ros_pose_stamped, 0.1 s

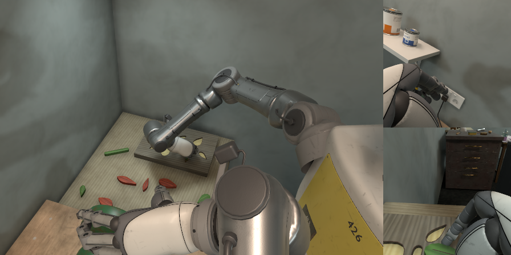R 283 -625 62, -32 -44 -84, -82 58 1, 14, tips 15 27 134, 17 66 136, 7 49 67, -11 46 60. L 511 -24 629, 34 -72 -60, -91 -42 0, 104, tips 9 10 133, 25 -112 135, 6 -113 135, -11 -113 131. Camera 475 234 1039, -15 -71 -69, -99 13 9
right_pose: {position: {x: 0.2832, y: -0.6252, z: 0.0618}, orientation: {x: 0.440, y: -0.851, z: 0.128, w: 0.256}}
right_gripper: {position: 0.0142}
right_thumb: {thumb_x: 0.0147, thumb_y: 0.0270, thumb_z: 0.1339}
right_index: {index_x: 0.0166, index_y: 0.0662, index_z: 0.1358}
right_middle: {middle_x: 0.0074, middle_y: 0.0487, middle_z: 0.0673}
right_ring: {ring_x: -0.0108, ring_y: 0.0463, ring_z: 0.0603}
left_pose: {position: {x: 0.5113, y: -0.0240, z: 0.6293}, orientation: {x: 0.756, y: -0.479, z: 0.375, w: 0.241}}
left_gripper: {position: 0.1037}
left_thumb: {thumb_x: 0.0088, thumb_y: 0.0099, thumb_z: 0.1331}
left_index: {index_x: 0.0249, index_y: -0.1125, index_z: 0.1348}
left_middle: {middle_x: 0.0065, middle_y: -0.1125, middle_z: 0.1353}
left_ring: {ring_x: -0.0114, ring_y: -0.1132, ring_z: 0.1313}

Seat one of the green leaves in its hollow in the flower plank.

right_pose: {position: {x: 0.2831, y: -0.6241, z: 0.0540}, orientation: {x: 0.435, y: -0.854, z: 0.126, w: 0.256}}
right_gripper: {position: 0.0000}
right_thumb: {thumb_x: 0.0156, thumb_y: 0.0383, thumb_z: 0.1313}
right_index: {index_x: 0.0183, index_y: 0.0544, index_z: 0.1323}
right_middle: {middle_x: 0.0074, middle_y: 0.0487, middle_z: 0.0672}
right_ring: {ring_x: -0.0108, ring_y: 0.0463, ring_z: 0.0602}
left_pose: {position: {x: 0.5115, y: -0.0241, z: 0.6292}, orientation: {x: 0.756, y: -0.479, z: 0.376, w: 0.241}}
